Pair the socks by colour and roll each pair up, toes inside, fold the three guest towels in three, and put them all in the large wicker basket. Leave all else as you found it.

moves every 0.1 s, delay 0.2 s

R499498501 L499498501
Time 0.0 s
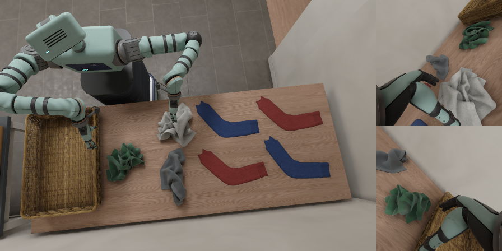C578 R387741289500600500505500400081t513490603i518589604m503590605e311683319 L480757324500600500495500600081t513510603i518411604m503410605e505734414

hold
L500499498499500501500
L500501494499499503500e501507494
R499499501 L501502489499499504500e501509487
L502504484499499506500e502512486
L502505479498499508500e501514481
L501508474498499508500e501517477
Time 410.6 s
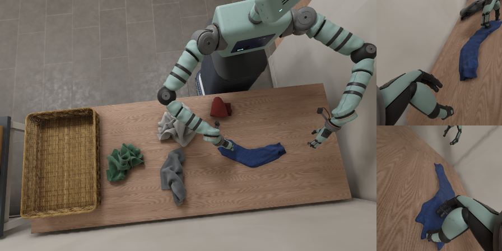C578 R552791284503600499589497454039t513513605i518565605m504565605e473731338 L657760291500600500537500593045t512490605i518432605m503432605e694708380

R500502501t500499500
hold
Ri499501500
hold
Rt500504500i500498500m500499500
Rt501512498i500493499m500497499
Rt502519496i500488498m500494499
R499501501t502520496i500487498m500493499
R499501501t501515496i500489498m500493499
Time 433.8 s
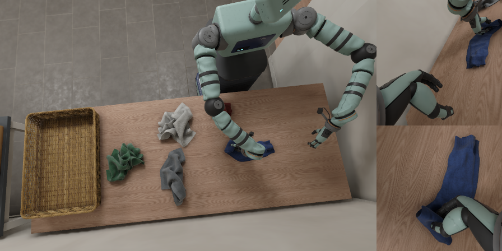C578 R562787284432567530561574472005t513531603i517548605m503549605e522719322 L657760291500600500538500593045t512490605i518432605m503432605e694708380

R501497500494501486500t500492501i501506501m500504501
R501498500494501486500t500496500i500503500
R501497500494500485500t500496500i500504500m500504500
R500497501493500485500t500499500i500501500m500502500
R500497501493500486500t500496500i500504500m500504500
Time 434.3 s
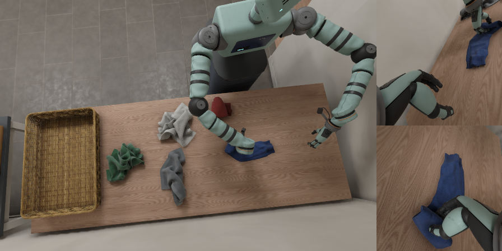C578 R564787283454586521579550464018t513524604i518555606m503555606e506719322 L657760291500600500538500593045t512490605i518432605m503432605e694708380

R501498500495500488500t500498500i500502500m500502500
R501498500496500491500t500495500i500505500m500505500
R502499500497500493500t500498500i500502500m500502500
R503499499t500494500i500505500m500505500
R502500500500500500500t500498500i500501500m500501500
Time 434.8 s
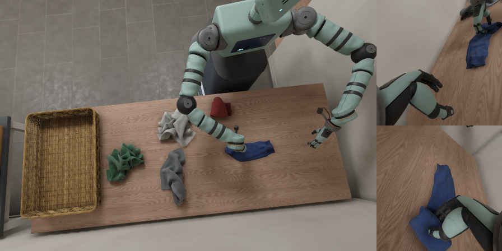C578 R565787282474596511587528460027t512520604i518559606m503559606e496721325 L657760291500600500537500593045t512490605i518432605m503432605e694708380

R502500500501500502500t500494500i500506500m500506500
R503501500501500503500t500498500i500502500m500502500
R502501500501500503500t500494500i500506500m500506500
R502500500501500502500
R502500500501500502500
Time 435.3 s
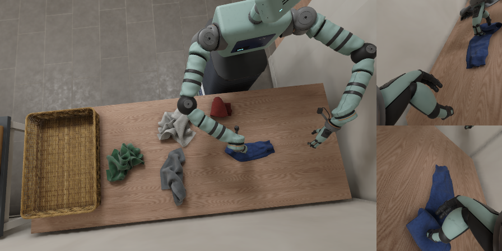C578 R567788282473596512587529461037t512514604i518564606m503565606e499722324 L657760291500600500537500593045t512490605i518432605m503432605e694708380

R502500499501500502500t501500500i500501500m500500499
R503499500501500502500
R502499500t500503500i500497500m500497500
R501499500500500501500t500505500m500499500
R501499500500500501500t500502500m500499500
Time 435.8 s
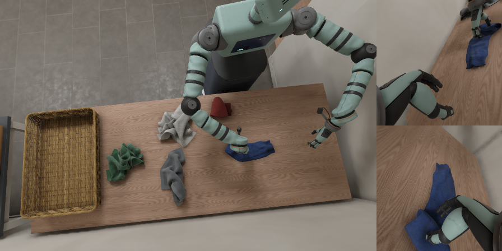C578 R568788281470594514586533461043t513511604i518568606m503567605e503722323 L657760291500600500537500593045t512490605i518432605m503432605e694708380

R502499500500500501500
R502499500500500501500t500505500i500496500m500498500
R501499501t500502500i500497500
R500499501t500504500i500496500m500496500
Rt501500500i500499500m500500501
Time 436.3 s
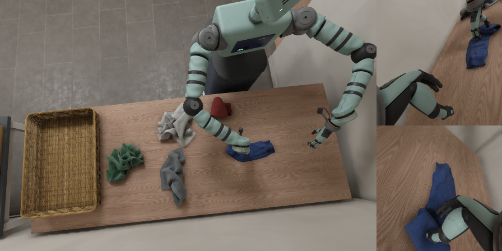C578 R570789280468594514585535461036t513515604i518563606m503565605e505722323 L657760291500600500537500593045t512490605i518432605m503432605e694708380

Rt500505499i500496499m500499500
Rt500501500i500499500m500498500
Rt500502500i500497500m500499500
Rt500505499i500496499m500497499
Rt500501500i500499500m500499500
Ri500502500m500498500
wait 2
Rt500499500
hold
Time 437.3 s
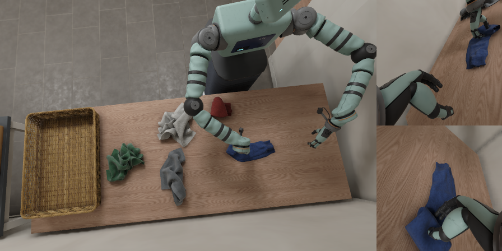C578 R570789280468594514585535461028t512519604i518560605m503560605e505722323 L657760291500600500537500593045t512490605i518432605m503432605e694708380

R499497501500500499500t500498501i500501500m500501500
R499495501498500496500t500499500
R499493502497500492500t500498500i500502500m500503500
R498490502496500489500m500502500
R497490501495500489500t500497500i500504500m500504500
R497493502496501491500i500503500
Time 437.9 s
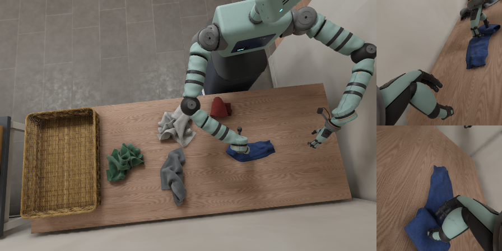C578 R570786280478597510588524460032t512517604i518561605m503562605e499722324 L657760291500600500538500593045t512490605i518432605m503432605e694708380

R497495502497501493500t501496500i500504500m500504500
R496495502497501494500t501496500i500504500m500504500
R495495502497502494500t500496500i500504500m500504500
R494496502498503495500t500495500i500505500m500505500
R493496502498503496500m500503500
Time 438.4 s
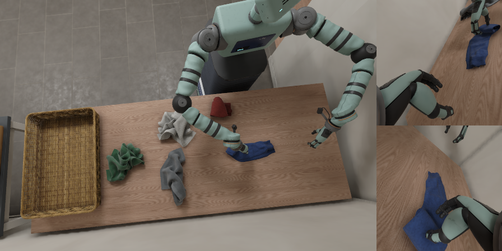C578 R568784281492600504590509457042t513512604i518567605m503567605e490723327 L657760291500600500537500593045t512490605i518432605m503432605e694708380

R493496502498502496500t500494500i500505500m500505500
R493497503498502496500t500496500i500503500m500503500
R493497502498502496500t500495500i500505500m500505500
R494498502498502496500i500503500
R494498503498502496500t500496500i500503500m500504500
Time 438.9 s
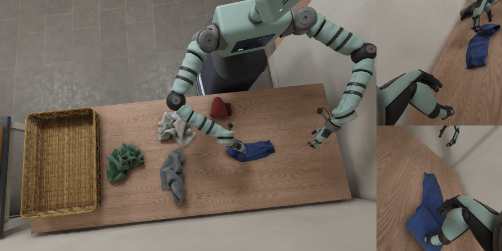C578 R565783281500600500588500453054t513506605i518573605m503573605e484724330 L657760291500600500537500593045t512490605i518432605m503432605e694708380

R494500503498501496500t500499500i500501500m500501500
R495505503498500496500
R496508503497500496500t500502500i500499500
R497510503497500495500t500506500i500496500m500498500
R498511503497500494500t500504500m500496500
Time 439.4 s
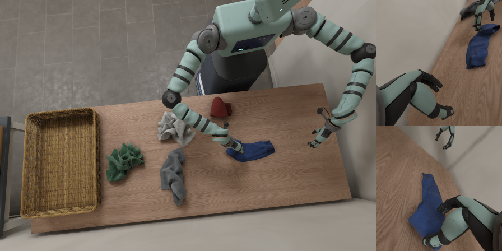C578 R562785282508600496587491451059t512504605i518575605m503576605e479726333 L657760291500600500537500593045t512490605i518432605m503432605e694708380

R498509502497500494500t500503500i500498500m500498500
R499506502496500494500i500499500m500499500
R499502501496500494500
R499500501497500495500t500504500i500497500m500498500
R500500502498500496500t500501500i500498500
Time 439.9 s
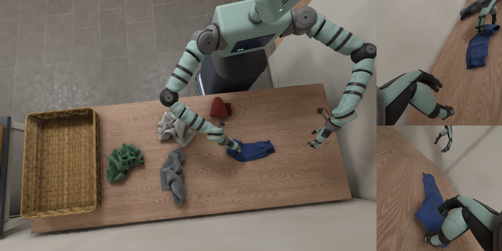C578 R562790282519598490585479453052t513508605i518572605m503573605e475732337 L657760291500600500537500593045t512490605i518432605m503432605e694708380

R501499502498500497500t500504500i500495500m500495500e500501500
R501498501499500498500t500504500i500495500m500495500
R500499501499500498500i500495500m500495500
R500499501498500497500t500504500i500495500m500495500
R500499501498500497500t500504500i500495500m500495500
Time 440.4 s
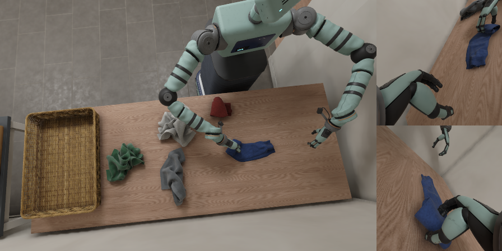C578 R562790282524596487584472453042t513512605i518566605m503568605e474733338 L657760291500600500537500593045t512490605i518432605m503432605e694708380

R500499501499500498500t500504500i500495500m500495500
R501499501498500497500t500504500i500495500m500495500
R501499501498500496500t500504500i500495500m500495500
R500499501498500496500t500504500i500495500m500495500
R500499501497500496500t500504500i500496500m500495500
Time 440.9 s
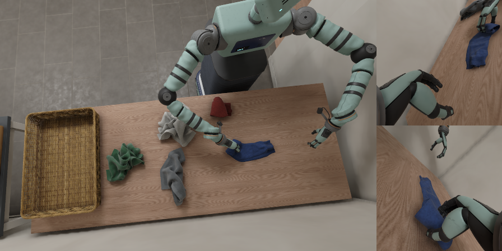C578 R563790282530594484582466454030t513517605i518559605m503560605e473734339 L657760291500600500537500593045t512490605i518432605m503432605e694708380

R501499502497500495500t500504500i500495500m500495500
R501499502497500494500t500505500m500495500
R500500502496500493500t500505500i500495500m500495500
R501499502495500492500t500505500m500495500
R501499501495500492500t500505500i500496500m500495500
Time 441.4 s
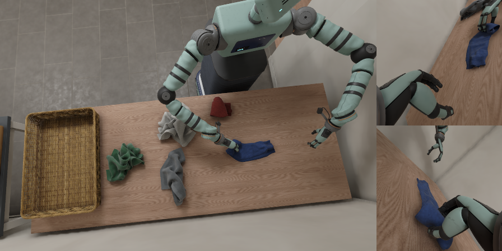C578 R563790282540589479578455457018t513523605i518553606m503554606e472738342 L657760291500600500537500593045t512490605i518432605m503432605e694708380

R501499501496501494500t500505500
R500499501498501496500t500503499i500497499m500498499
R500499501499500498500t500508498i500493498m500496498
Rt501512496i499490497m500494497
Rt501513496
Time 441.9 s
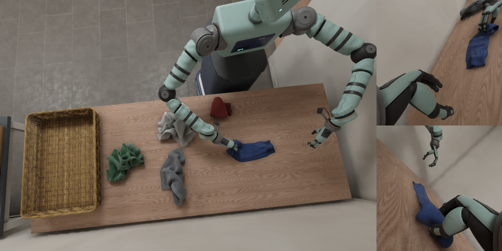C578 R563790281548584474573446459012t513526605i518550606m503550606e472748348 L657760291500600500537500593045t512490605i518432605m503432605e694708380

hold
Rm501495498
Ri500491497
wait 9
R501497501501499502500
R502495501503497505500
R503493501504496509500
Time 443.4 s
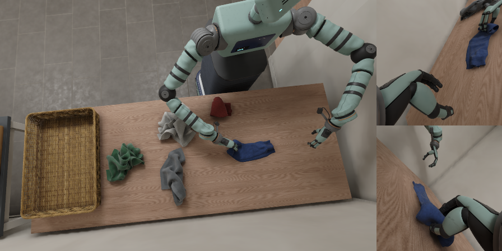C578 R563790281547585475574447459009t513528604i518549606m504550606e472747347 L657760291500600500537500593045t512490605i518432605m503432605e694708380

R502491500505496511500e506465477
R502491500506496512500e509469480
R503493501506496513500
R503494501506496513500
R503494500506496512500
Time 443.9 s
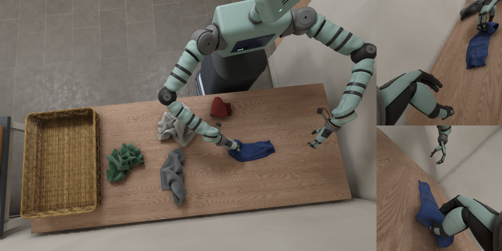C578 R564787281530594486586467461009t513527604i518549606m504549605e475731337 L657760291500600500537500593045t512490605i518432605m503432605e694708380

R503494500505496512500
R503495501505496513500
R503495501505497513500
R503495500505497513500
R503496500505496513500
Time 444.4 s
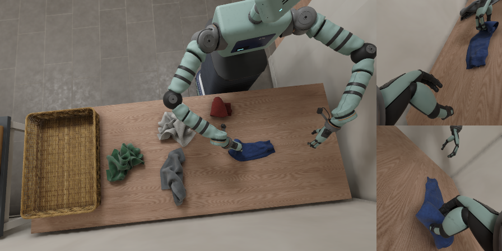C578 R565786281507600497593493465009t513527604i518549606m504549605e483724331 L657760291500600500537500593045t512490605i518432605m503432605e694708380

R503496501504496513500
R503496501504497513500t500511497
R503497500504497513500
R503497500503496513500
R503497501503496513500i499493498
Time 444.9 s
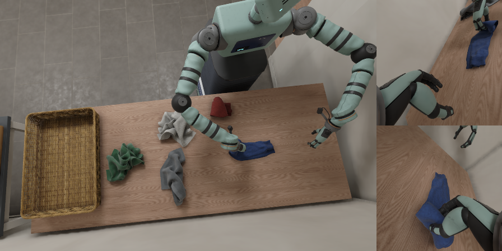C578 R566785281482598506594519472009t513526605i518548605m504548605e494719325 L657760291500600500537500593045t512490605i518432605m503432605e694708380

R503498501503496514500t500511497i499494498
R503498501503496514500m500497499
R503498501503496513500t500510497
R503499501503495513500t500509497i500495498
R503499501503495513500t500509498
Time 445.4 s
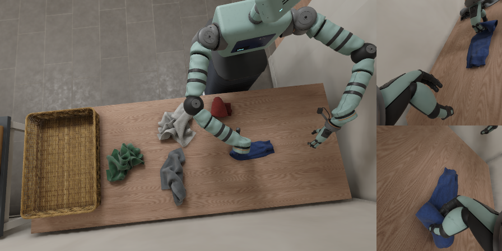C578 R567784281457590509588544481009t513526605i517547605m504548605e508715322 L657760291500600500537500593045t512490605i518432605m503432605e694708380

R502499501502496513500i500496499
R503499501501496513500t500510497i500495498
R503500502502496513500
R502500502502496514500t500509497i500495498
R502501501501496514500t500509498i500496499
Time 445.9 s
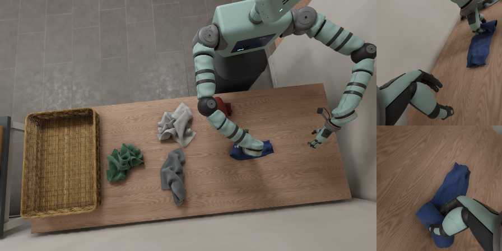C578 R568784281435576509575565491009t513525605i518547605m503548605e524715321 L657760291500600500537500593045t512490605i518432605m503432605e694708380

R502501501501496513500t501512497i500494498m500497499
R502502502501496513500t501514496
R502504502500496514500t500513496
R502505502500496513500t500511497
R501504502500497511500t500510497i499495498
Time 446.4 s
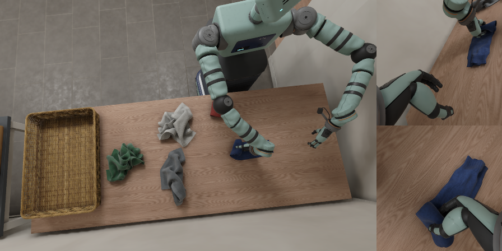C578 R569786281417556505556583497009t513526605i518547605m503548605e542720326 L657760291500600500537500593045t512490605i518432605m503432605e694708380

R500502503500498508500i499496499
Rt500509498
R497498503499499501500
Rm500498500
Rt500508498i500496499
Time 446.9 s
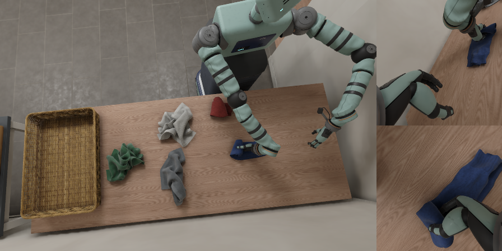C578 R570787281411546502546589499009t513525605i518547605m503547605e555726333 L657760291500600500537500593045t512490605i518432605m503432605e694708380

Rt500507498i500497499
Rm500498499
R498498503500500498500t500506498i500497499m500499499
R498498503500500495500t499505499i500499500m500500499
R498496503500500491500t499503499i500503500m500503500
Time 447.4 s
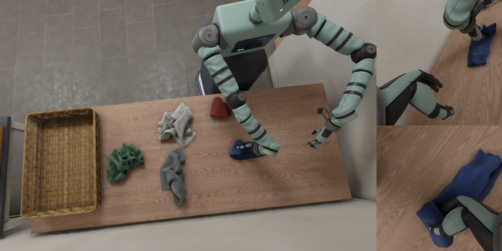C578 R570787281411546501546589499010t513525605i518548605m503548605e553725332 L657760291500600500537500593045t512490605i518432605m503432605e694708380

R498495503500499488500t499502500i500504500m500503500
R499495503500499486500t499501499i500505499m500505500
R500496502500500485500i500504499
R500496502500500486500t500499499i500505499m501505499
R500496502500500487500t500498500m501503500
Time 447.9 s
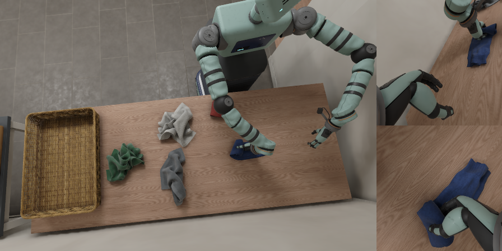C578 R571787281424565500565576499015t513525605i518553605m503553605e535719324 L657760291500600500537500593045t512490605i518432605m503432605e694708380

R500497501500500487500t500496500i500504500m500503500
R501497501500500487500i500501500e482499497
R501497501500500487500t500496500i500502501m500503500
R501497501500500487500
R501497501500500487500t500496500i500503500m500504500
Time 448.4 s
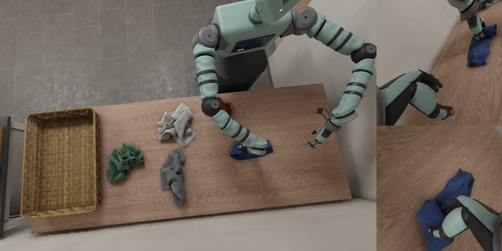C578 R572786281442582500582558500024t513521604i518558605m503558605e522717321 L657760291500600500537500593045t512490605i518432605m503432605e694708380

R501498501500500488500
R501498501500500489500t500495500i500504500m500504500
R501498501500500489500
R502498501500500490500t500495500i500505500m500504500
R502498501500500492500
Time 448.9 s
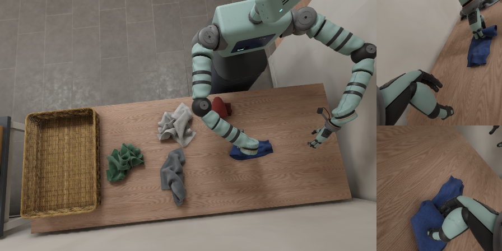C578 R574786281462592500592538500034t512516604i518562605m504563605e512720322 L657760291500600500537500593045t512490605i518432605m503432605e694708380

R502498501500500494500t500496500i500504500m500504500
R502498501500500495500i500503500m500503500
R502499502500500497500t500496500i500504500m500505500
R502499502500500497500
R502499501t500495500i500504500m500504500
